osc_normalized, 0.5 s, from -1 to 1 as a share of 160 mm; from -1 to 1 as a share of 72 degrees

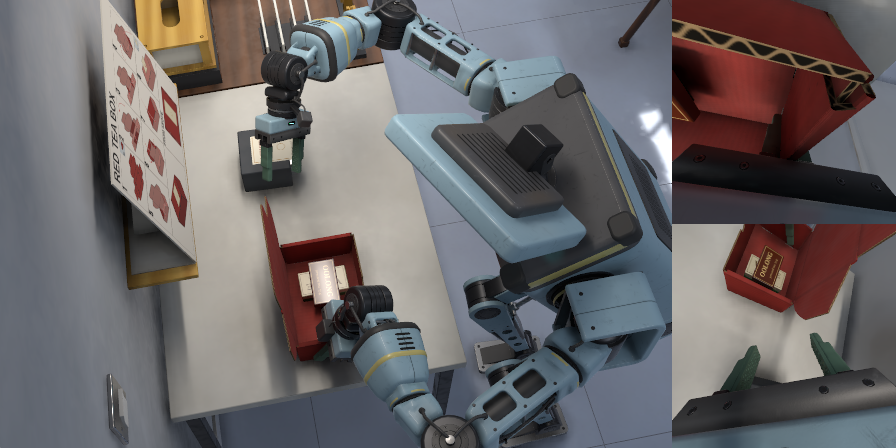R 570 -235 973, 18 57 -80, 76 43 48, 71. L 557 111 824, 49 0 -87, 0 100 0, 9. Base. Camera 566 789 2468, -5 -51 -86, -98 17 -5

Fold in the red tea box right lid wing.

[0.419, 0.205, -0.019, 0.255, 0.373, -0.208, 0.10, 0.000, 0.000, 0.000, 0.000, 0.000, 0.000, 0.88, 0.000, 0.000, 0.000]
